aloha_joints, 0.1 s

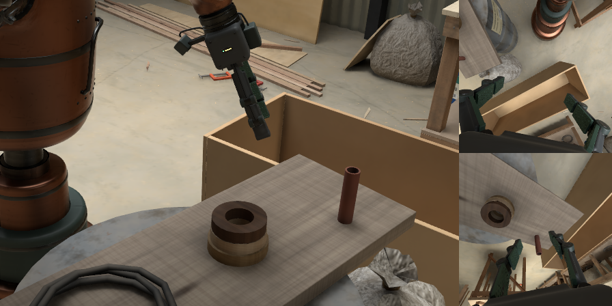R joints -45 112 48 101 -82 64 -152, 513 -493 1110, 40 -9 -91, 17 99 -2, 69. L joints 130 29 -91 62 130 -98 60, 600 -40 1312, 0 0 -100, 0 100 0, 138. Torso joints 425. Camera 307 -1487 1604, 13 86 -49, 99 -13 5
[2.273, 0.501, -1.584, 1.083, 2.272, -1.704, 1.043, 1.00, -0.780, 1.963, 0.830, 1.771, -1.434, 1.110, -2.654, 0.50, 0.425]

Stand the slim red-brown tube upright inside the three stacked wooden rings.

[2.273, 0.501, -1.583, 1.081, 2.273, -1.705, 1.042, 1.00, -0.845, 2.076, 0.762, 1.670, -1.453, 0.867, -2.596, 0.50, 0.425]
